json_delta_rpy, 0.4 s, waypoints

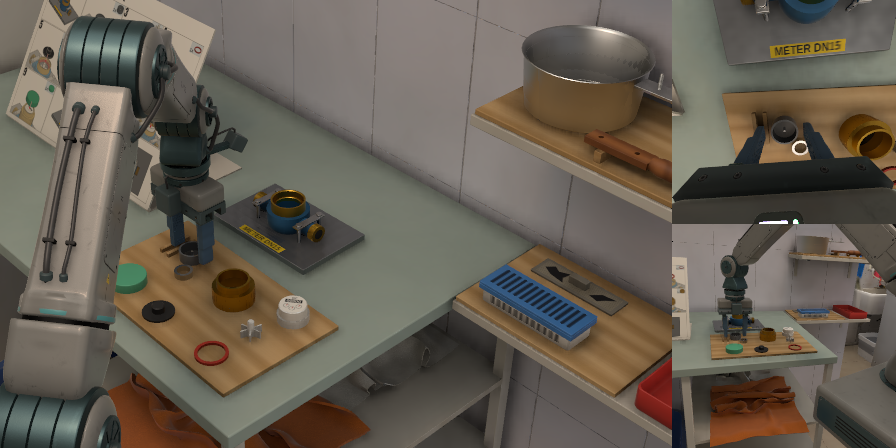R 583 226 831, 0 -1 -100, -26 -97 1, 54. Base. Camera -466 -603 1786, 72 40 -57, 50 -87 2

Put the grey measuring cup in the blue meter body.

{"arm": {"position": {"x": -0.6, "y": -0.4, "z": -0.2}, "grip": 0.29}, "base": {"forward": 0.2, "left": 0.0, "turn_left": 0.0}}
